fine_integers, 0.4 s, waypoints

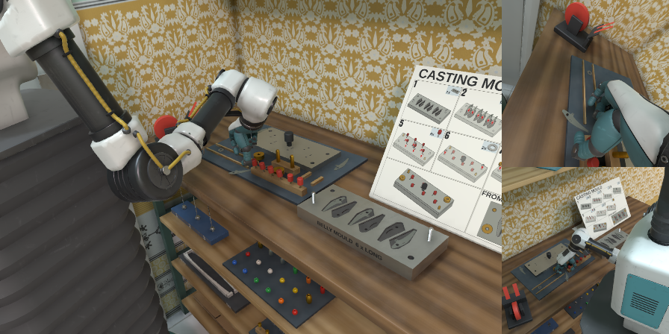R 418 -228 43, -5 5 -100, 63 77 1, 33, tips 16 14 111, 15 79 111, 6 44 75, -10 40 66, -22 39 59. Base. Camera -325 -761 522, 73 49 -48, 51 -85 -10
41847,-22784,4289,-10348,-28979,-465,3278,1622,1358,11091,1547,7886,11123,624,4387,7451,-970,4034,6611,-2173,3879,5926,0,0,0

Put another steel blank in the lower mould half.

41751,-22854,4053,-10406,-29002,-474,1355,1729,2605,10628,1726,6882,10746,616,4350,7419,-973,3993,6533,-2156,3878,5929,-19,19,1
